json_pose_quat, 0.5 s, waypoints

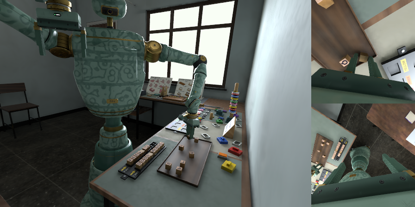R 385 -147 469, 0 0 -100, 0 -100 0, 110. L 210 457 27, -1 1 -100, -100 -4 1, 31. Base. Camera 965 6 437, -93 27 -24, 27 96 4
{"right": {"position": [0.385, -0.147, 0.469], "rotation": [0.000, 1.000, -0.001, -0.002], "gripper": 0.110}, "left": {"position": [0.210, 0.457, 0.027], "rotation": [0.001, 0.721, -0.693, -0.006], "gripper": 0.031}, "base": [0.000, 0.000, 0.000]}

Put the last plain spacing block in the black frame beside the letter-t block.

{"left": {"position": [0.210, 0.456, 0.027], "rotation": [0.000, 0.721, -0.693, -0.006], "gripper": 0.013}}
